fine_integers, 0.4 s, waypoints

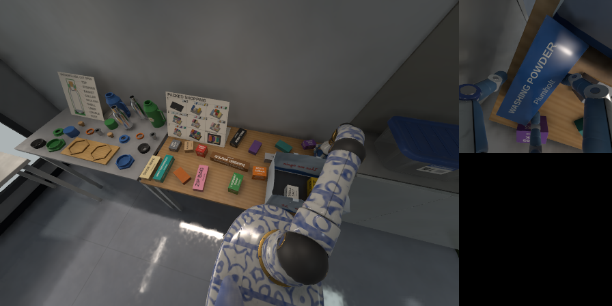R 640 -243 50, 0 0 -100, 3 100 0, 92, tips 0 -59 147, 45 26 147, -45 26 147. Base. Camera 9 169 846, 55 14 -83, 26 -97 0
64038,-24268,5022,-507,-31410,18,9246,0,-5940,14655,4454,2558,14713,-4490,2609,14695,0,0,0

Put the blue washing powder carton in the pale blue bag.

64048,-24277,5037,-508,-31414,24,6098,0,-4343,15092,3351,1899,14940,-3377,1938,14919,9,23,0
